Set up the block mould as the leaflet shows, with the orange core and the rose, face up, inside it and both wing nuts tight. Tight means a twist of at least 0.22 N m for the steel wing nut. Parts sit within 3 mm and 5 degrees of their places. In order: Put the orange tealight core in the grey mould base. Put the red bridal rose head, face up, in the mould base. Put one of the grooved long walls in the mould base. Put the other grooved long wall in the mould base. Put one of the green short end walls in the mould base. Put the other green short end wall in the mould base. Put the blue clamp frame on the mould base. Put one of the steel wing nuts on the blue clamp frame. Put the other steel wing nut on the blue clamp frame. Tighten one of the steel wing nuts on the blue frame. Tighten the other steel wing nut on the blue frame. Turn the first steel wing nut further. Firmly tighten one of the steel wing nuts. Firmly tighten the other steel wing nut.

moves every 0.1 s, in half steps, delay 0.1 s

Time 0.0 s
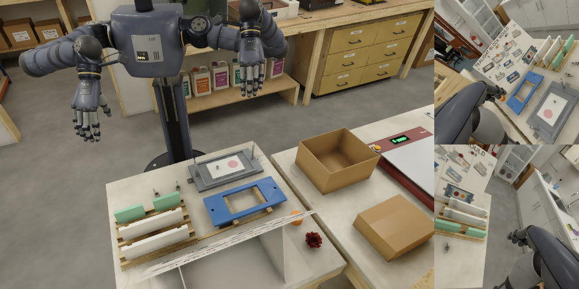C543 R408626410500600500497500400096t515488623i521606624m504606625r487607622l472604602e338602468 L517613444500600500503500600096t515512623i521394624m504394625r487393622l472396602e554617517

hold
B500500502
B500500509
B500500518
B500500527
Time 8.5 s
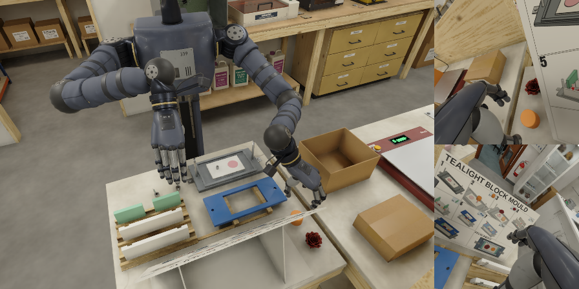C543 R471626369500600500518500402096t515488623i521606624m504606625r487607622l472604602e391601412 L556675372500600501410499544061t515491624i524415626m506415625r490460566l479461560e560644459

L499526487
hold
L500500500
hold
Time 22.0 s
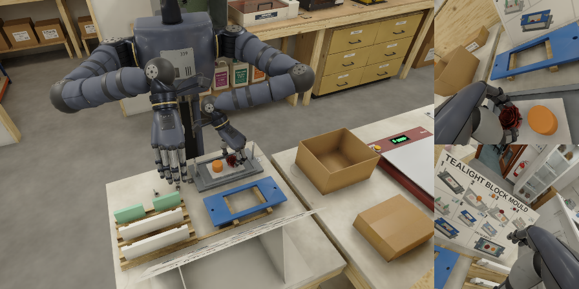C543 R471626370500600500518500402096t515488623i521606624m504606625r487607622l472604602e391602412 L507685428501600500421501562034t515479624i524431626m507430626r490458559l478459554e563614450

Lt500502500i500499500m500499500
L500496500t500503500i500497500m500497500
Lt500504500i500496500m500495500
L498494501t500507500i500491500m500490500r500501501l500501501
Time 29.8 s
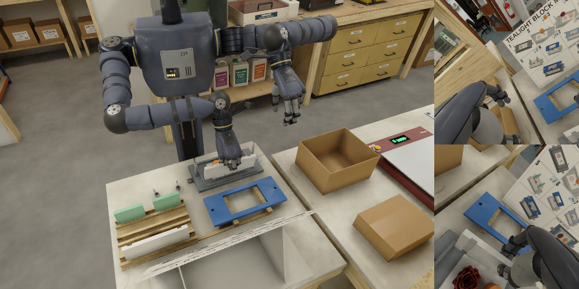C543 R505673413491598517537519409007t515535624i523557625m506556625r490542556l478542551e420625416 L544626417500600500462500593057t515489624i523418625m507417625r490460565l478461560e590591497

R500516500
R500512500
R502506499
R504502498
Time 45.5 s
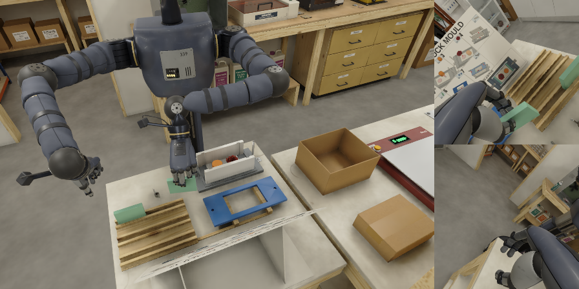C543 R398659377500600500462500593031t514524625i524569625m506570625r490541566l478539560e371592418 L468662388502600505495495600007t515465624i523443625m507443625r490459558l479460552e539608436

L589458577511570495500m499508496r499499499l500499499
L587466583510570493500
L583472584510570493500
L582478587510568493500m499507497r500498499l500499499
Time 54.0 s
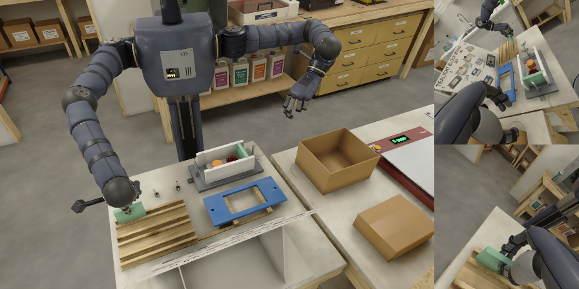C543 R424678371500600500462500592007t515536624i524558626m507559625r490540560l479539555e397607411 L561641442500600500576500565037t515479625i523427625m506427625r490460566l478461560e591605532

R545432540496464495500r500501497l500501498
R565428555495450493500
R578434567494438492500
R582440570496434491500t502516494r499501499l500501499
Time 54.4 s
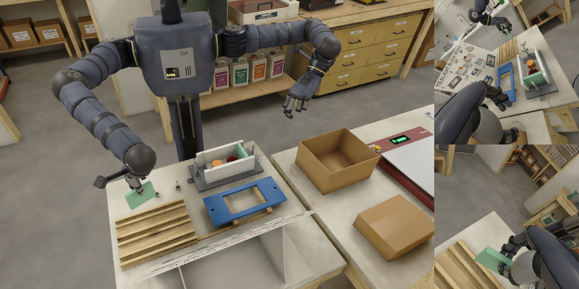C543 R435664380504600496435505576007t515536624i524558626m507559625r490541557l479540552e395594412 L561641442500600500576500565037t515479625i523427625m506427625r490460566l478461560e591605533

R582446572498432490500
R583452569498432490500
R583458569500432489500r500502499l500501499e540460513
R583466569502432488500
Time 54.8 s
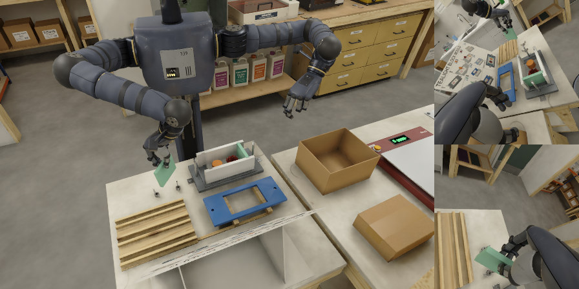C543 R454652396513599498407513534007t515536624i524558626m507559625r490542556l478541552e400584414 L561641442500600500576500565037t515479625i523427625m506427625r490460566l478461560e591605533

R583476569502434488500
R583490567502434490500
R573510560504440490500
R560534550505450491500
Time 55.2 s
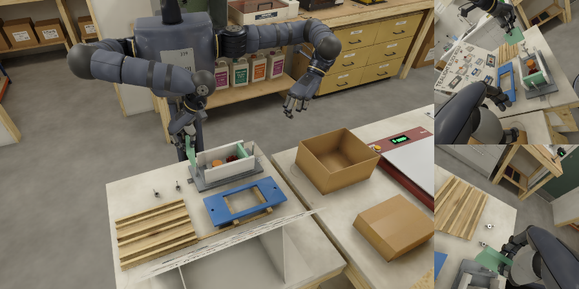C543 R473648411519598508403520484007t515536624i524558626m507559625r490543556l478542551e411579417 L561641442500600500576500565037t515479625i523427625m506427625r490460566l478461560e591605532

R543544534504466494500
R522538517501484497500
R507524506500494500500
hold
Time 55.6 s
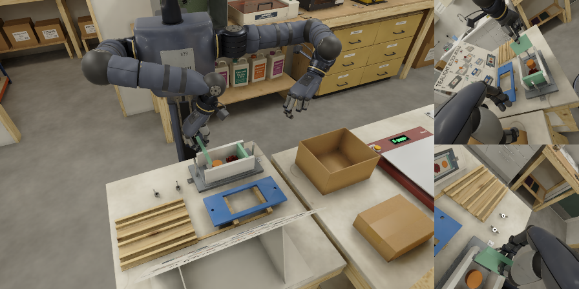C543 R481657417520597514409524465007t515536624i524558626m507559625r490543556l478542551e418583417 L561641442500600500576500565037t515479625i523427625m506427625r490460566l478461560e591605532

R498502501
hold
hold
R500508500499504498500
R498516501499508498500
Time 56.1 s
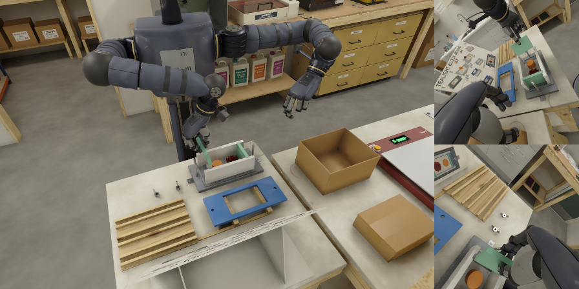C543 R480657417520597514410524464007t515536624i524558626m507559625r490543556l478542551e418584416 L561641442500600500576500565037t515479625i523427625m506427625r490460566l478461560e591605532

R498518501
R499512498
R500506496
R502502495497500499500
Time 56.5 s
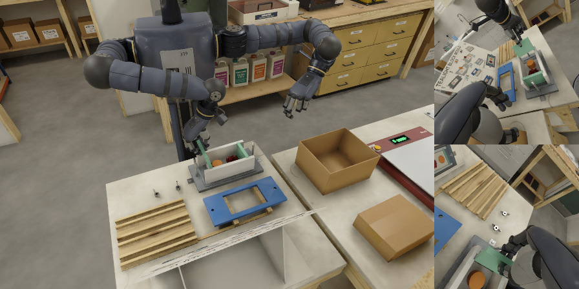C543 R480661417521597513409524468007t515536624i524558626m507559625r490543556l478542551e419586416 L561641442500600500576500565037t515479625i523427625m506427625r490460566l478461560e591605533

R500502500492500497500
R498504505490502496500
R493502505
R494500500496500502500
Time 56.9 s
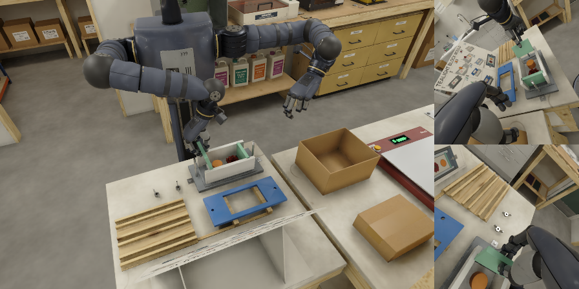C543 R481662417523597509409524467007t515536624i524558626m507559625r490543556l478542551e418585416 L561641442500600500576500565037t515479625i523427625m506427625r490460566l478461560e591605533

R503502503494500511500e526508504
R514504507490500524500e557520511
R522506510489500531500e572534515
R523508512488500529500t503516495m499492497e569534519
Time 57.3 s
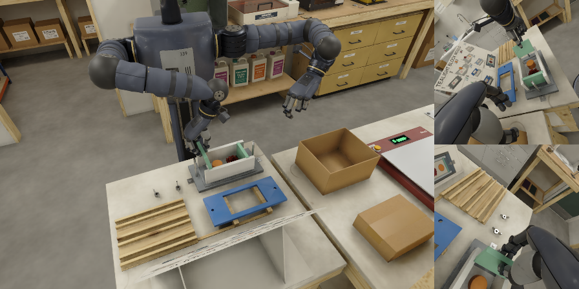C543 R481662418514599504407515466007t515536624i524558626m507559625r490543556l478542551e424587417 L560641442500600500576500565037t515479625i523427625m506427625r490460566l478461560e591605533

R515506509492500517500e542524513
hold
hold
hold
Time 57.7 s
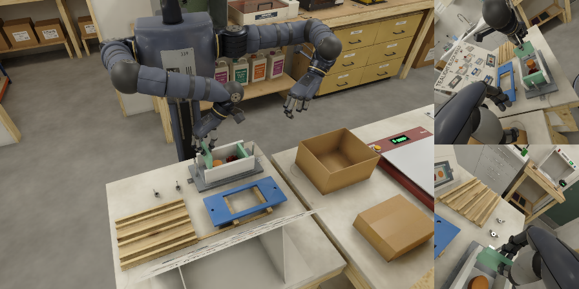C543 R484663419500600499406500466007t515536625i524558626m506558625r490543556l478542551e433592419 L561641442500600500576500565037t515479625i523427625m506427625r490460566l478461560e591605533

R500512500
R500524500e500526496
R500534500e499548492
R499538498e494554492
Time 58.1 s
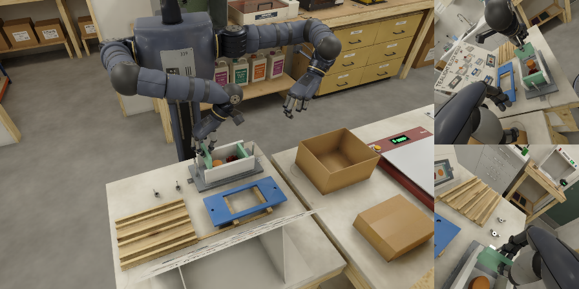C543 R483666419501600498406500466007t515536625i524558626m506558625r490543556l478542551e433594419 L561641442500600500576500565037t515479625i523427625m506427625r490460566l478461560e591605533

R497540499e498556494
R500538500e498552496
R501528502e497544499
R501520502e500532500
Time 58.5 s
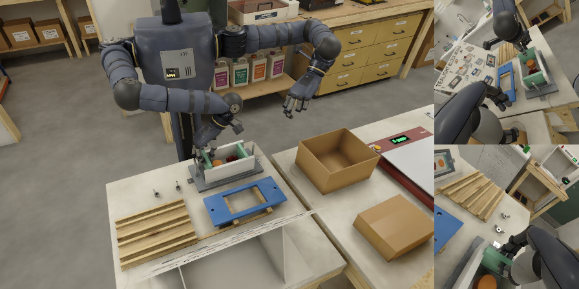C543 R483674419501600499406500466007t515536625i524558626m506558625r490543556l478542551e432606418 L561641442500600500576500565037t515479625i523427625m506427625r490460566l478461560e591605532

R500514500e496522500
R501508497e496518500
hold
hold
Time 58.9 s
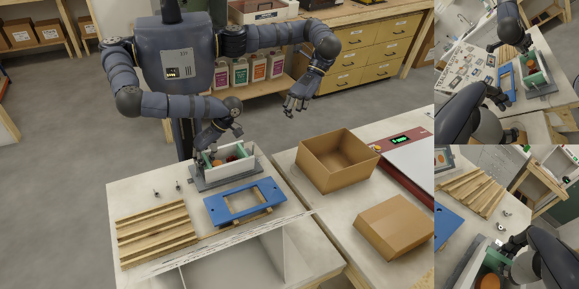C543 R483677419501600498406500466007t515536625i524558626m506558625r490543556l478542551e432612418 L561640442500600500576500565037t515479625i523427625m506427625r490460566l478461560e591605533

hold
Rt502512496i499494498m500494497
R499500498t501504499i500498499m500498499
Rt500499500i500501500m500501500
R501496497t500498500i500502500m500502500
R500484500t500497500i500503500m500503500
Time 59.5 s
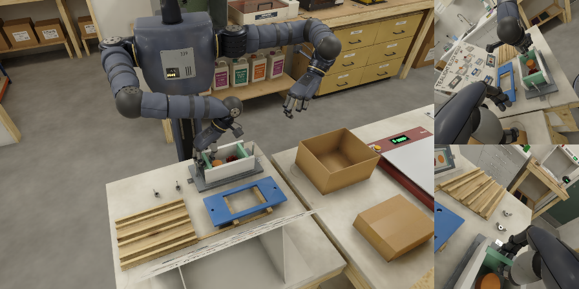C543 R483677419501600498406500466010t515535625i524559626m506560626r490543556l478542551e432612418 L561641442500600500576500565037t515479625i523427625m506427625r490460566l478461560e591605533

R500470500t500496500i500504500m500504500
R499450498t500492500i500507500m500509500r500498504l500498504e501456497
R500436500m500507500r500499503l500499503e503434501
R500442500m500503500r500498506l501498506e503442503
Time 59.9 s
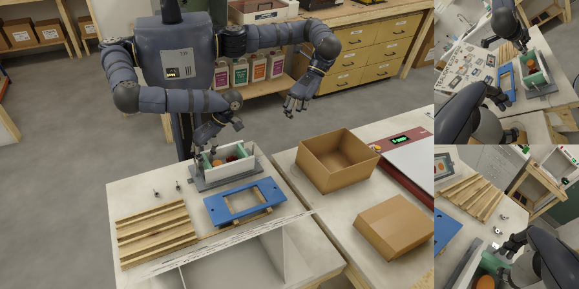C543 R484669419501600498406500466023t515529625i524565626m506567625r490542558l478541553e432607417 L561641442500600500576500565037t515479625i523427625m506427625r490460566l478461560e591605533

R499458503t500499500r500499503l501500503e499462503
R498478501l500500503
Rr500500502l500500502
hold
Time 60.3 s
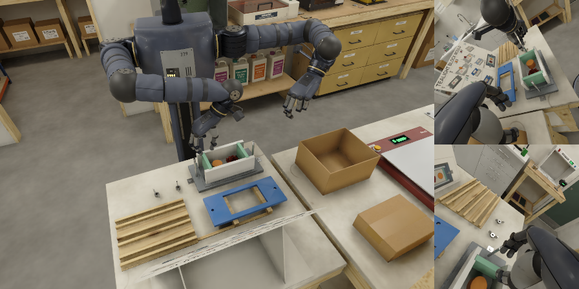C543 R483661419501600498406500466027t515526625i524567626m506568625r490541562l478540557e431598418 L561641442500600500576500565037t515479625i523427625m506427625r490460566l478461560e591605533

R500500500r500500502
Rr500499502l500500501
Rt500493501i500510500m500504500r500499503
Rt498473501i500526499m500516501r500499513l501499507
Rt499456494i499550488m500542494r497522542l500505528
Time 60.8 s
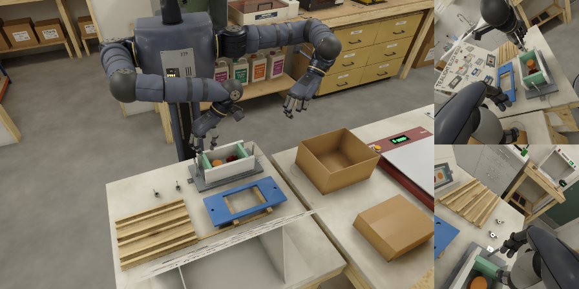C543 R484661419501600499406500466029t515525625i524570626m506569626r490540565l478540559e431598418 L561641442500600500576500565037t515479625i523427625m506427625r490460566l478461560e591605532

Rt501449482i497546485m498553485r495568546l495538545
Rt501464481i497534483r498582526l491579523
Rt500481487r500566497l491578494
Rt501494495m499509494r502530489l495543482
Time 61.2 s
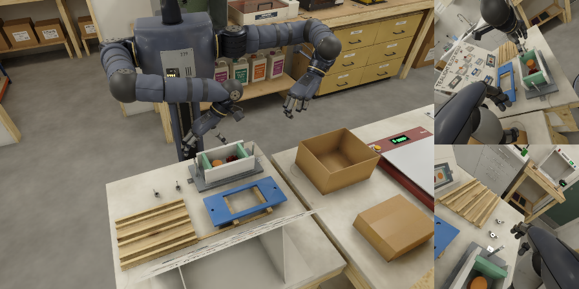C543 R484662419501600499406500466096t515470613i522623612m505621614r486599617l475578606e431598418 L561641442500600500576500565037t515479625i523427625m506427625r490460566l478461560e591605532

Rt501498497r501512493l500510491
R501498497500498500500t501503503i500496504m500496504r500498503l502496504
R508498492500490500500t500510507i500490508m500495504r500496504
R515498485500478500500t500509507i500495504m500495504r500495504
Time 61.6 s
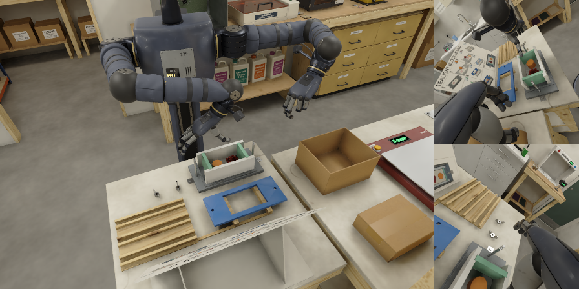C543 R484661419501600499406500465096t515465607i521629608m504629610r488629606l471620589e431598418 L561641442500600500576500565037t515479625i523427625m506427625r490460566l478461560e591605532

R528496473500462500500t500503503i500495504m500495504r500495504
R540496461500446500500e505502502
R547498456500436500500t500499500e502510499
R550500453500432500500t500502501e498518496
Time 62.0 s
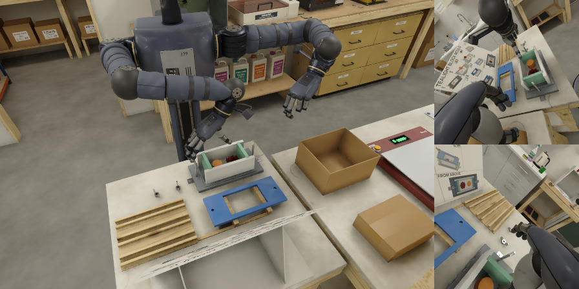C543 R490661413501600499419500441096t515472614i521621614m504621616r488622612l472617593e433597418 L561641442500600500576500565037t515479625i523427625m506427625r490460566l478461560e591605532

R550502453500432500500t500499499i500498501m500499500e491524493
R550506453500432500500t500504502i500496502m500498501e483524492
R549510451499432498500t499500500i500499500m501500500e483538490
R551514452499432498500t500504502i500499500m500499500e478550490 Le500500500
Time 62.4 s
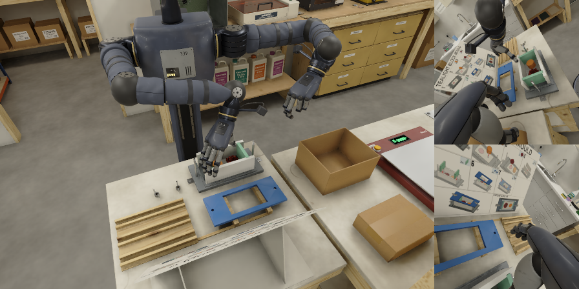C543 R500661403500600501459500409096t516472614i521618616m504619617r488621613l472617593e432601418 L561641442500600500576500565037t515479625i523427625m506427625r490460566l478461560e591605533

R549524451497432499500t500499500i500502499m500501500e477556492
R547536452497432499500m500501500e481552495
R545552457499438498500e487542499 Le500506500
R537564465499448498500i500501500e492540501
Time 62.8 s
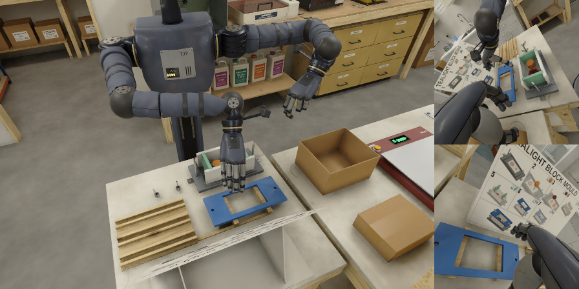C543 R511666393499600500509500400096t515474615i521619616m504620617r488621613l472617593e428612416 L561641442500600500576500565037t515479625i523427625m506427625r490460566l478461560e591605533

R524560475499466498500e495546504
R513546486499482498500e494546507
R505526496499492498500e495528504
Re496510502
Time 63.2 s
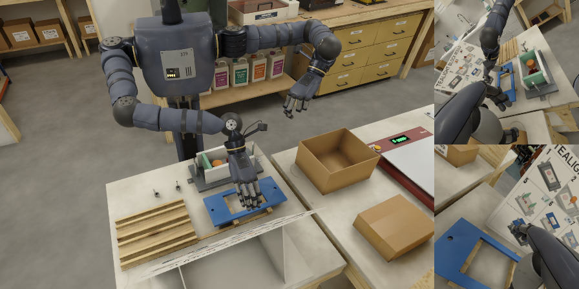C543 R517678387499600500536500407096t515473615i521620615m504620617r488621613l472617593e428621417 L561641442500600500576500565037t515479625i523427625m506427625r490460566l478461560e591606532

hold
R500500500
R500502500t500503501i500495503m500496503r500496503l500496503
R500516500t500506503i500494504m500495504r500495504l500495504
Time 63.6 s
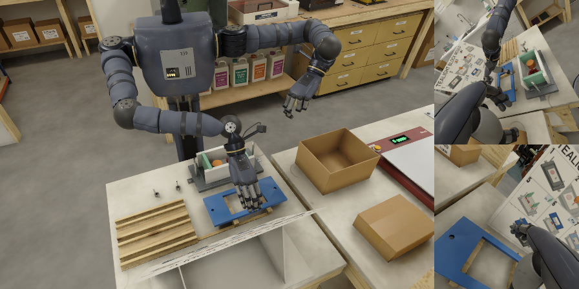C543 R517679387500600500537500407096t515473615i521620615m504620617r488621613l472617593e427622417 L561641442500600500576500565037t515479625i523427625m506427625r490460566l478461560e591605532

R500532500501500497500i500494504m500495504r500495504
R501536502i500495503m500494503r500494504l500496504
R498536501i500494503m500494503r500493504l500494505
R500530500t500502501i500495503m500494503r500493503
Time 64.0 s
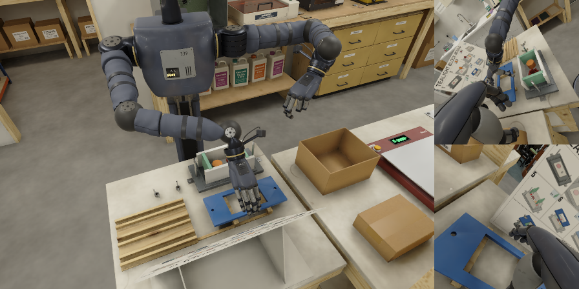C543 R517685387501600500537500407096t515479618i521613620m504614621r488615618l472611597e428625418 L561641442500600500576500565037t515479625i523427625m506427625r490460566l478461560e591605532

R500522500t500502502i500496503m500495503r500493502l500495503
R501514502t500503502i500496503m500495502r500494501l501494503
R501510502t500505503i500499500m500495501l500496502
Rt500502500m500495500r500498501l500499501
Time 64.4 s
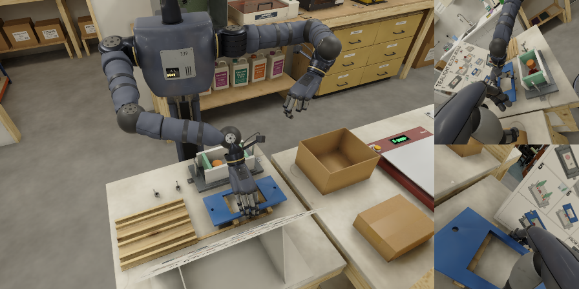C543 R518690387501600500537500407096t515481620i521609623m504607625r488607621l472604602e428628419 L561641442500600500576500565037t515479625i523427625m506427625r490460566l478461560e591605532

Rt500507502i500496502m499500500r500498501l500498501
Rt500512503i500493502m500500501
R498504501t500516505i500491503m500498501
Ri500490504m500495501r500497501
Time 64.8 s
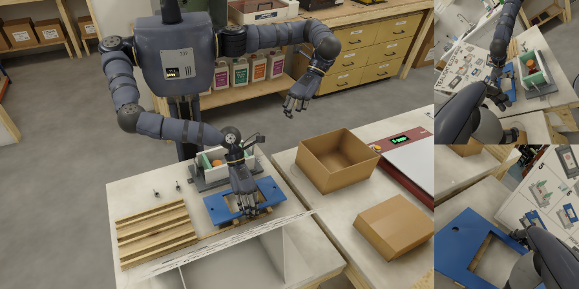C543 R518690387501600500537499407096t515482620i521609623m504607625r487606621l472600604e428628419 L561641442500600500576500565037t515479625i523427625m506427625r490460566l478461560e591605532

Rr500495501
Rr500496501
hold
R498504501
R498496501
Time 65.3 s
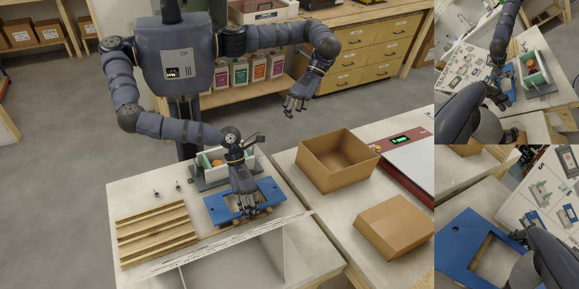C543 R518690387501600500537500407096t515482621i521609623m504606626r487606621l472600604e428628419 L561641442500600500576500565037t515479625i523427625m506427625r490460566l478461560e591605532

R497482503
R495452509t498513503m501496500
R491426521
R482412540
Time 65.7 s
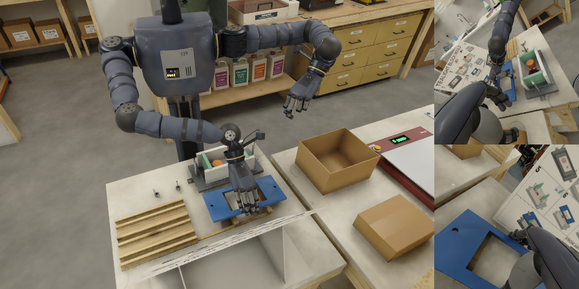C543 R517686388501600500537500407096t516483621i521609623m504606625r487606621l472600604e427625418 L561641442500600500576500565037t515479625i523427625m506427625r490460566l478461560e591605532

R477412558e474464485
R468422574501500502500
R463436587t497512503m500494501
R460452595
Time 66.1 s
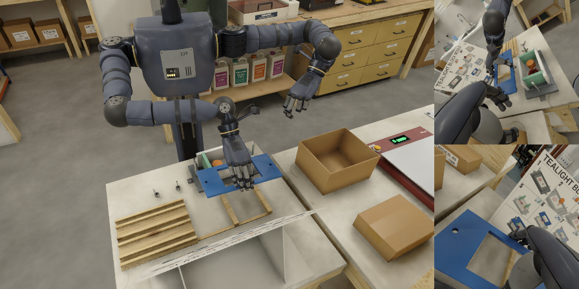C543 R512668400501600500537500407096t516483621i521609623m504607625r487607621l472600604e421617415 L561641442500600500576500565037t515479625i523427625m506427625r490460566l478461560e591606532

R459470598
R465490586
R471506571e503514503
R482516545
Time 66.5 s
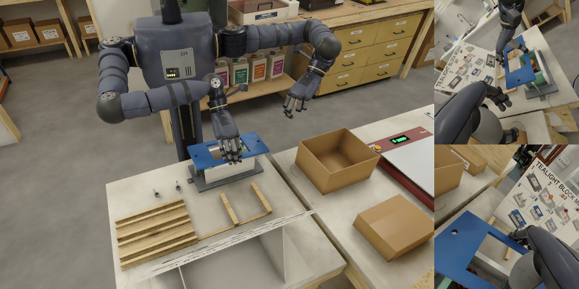C543 R504661420501600500537499407096t515482621i521608623m504606625r487606621l472600604e419613413 L561641442500600500576500565037t515479625i523427625m506427625r490460566l478461560e591605532

R490516524
hold
R499502503
hold
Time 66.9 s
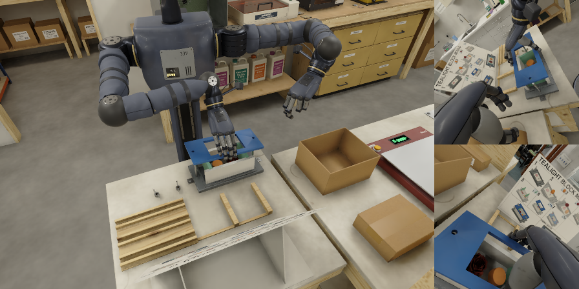C543 R501664426500600500537500407096t514482621i521608623m504606625r487606621l472600604e419616414 L561641442500600500576500565037t515479625i523427625m506427625r490460566l478461560e591605532

hold
R501504502501500493500
R500508504503500486500
R497510503503500488500
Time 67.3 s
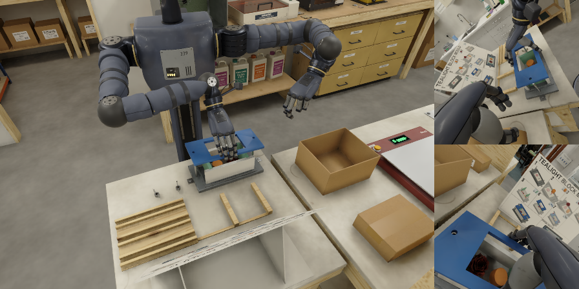C543 R502664426504600501537499407096t514482621i521608623m504606625r487606621l472600604e418617414 L561641442500600500576500565037t515479625i523427625m506427625r490460566l478461560e591605532

R498510501
R500512500
R500510500
R501506497
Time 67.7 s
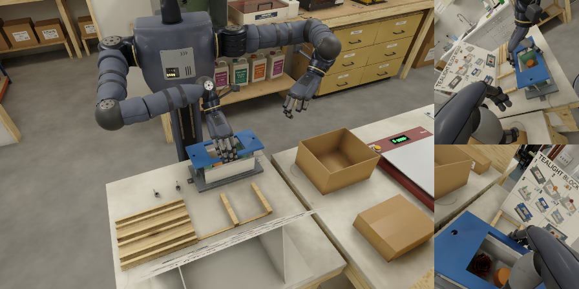C543 R502667427508600502537499407096t514482621i521608623m504606625r487606621l472600604e416620414 L561641442500600500576500565037t515479625i523427625m506427625r490460566l478461560e591605533

R501504493
R502506490
R502506490
R501502497
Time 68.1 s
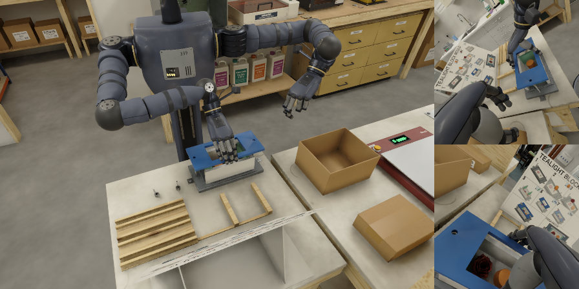C543 R502668426508600502537499407096t515482621i521607624m504606625r487606621l472600604e415620414 L561641442500600500576500565037t515479625i523427625m506427625r490460566l478461560e591605533

R499504503t499513503m501497500r501497501
R497512503
R499518503
R498520501i499490503m500495501
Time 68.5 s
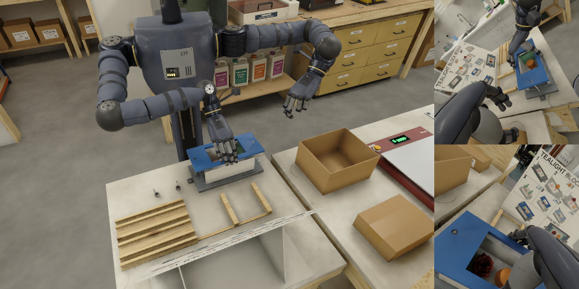C543 R502670426508600502537499407096t515483621i521608623m505607625r488606621l472600604e415621414 L561641442500600500576500565037t515479625i523427625m506427625r490460566l478461560e591605533

R498518501
R498518501
R500520500
hold
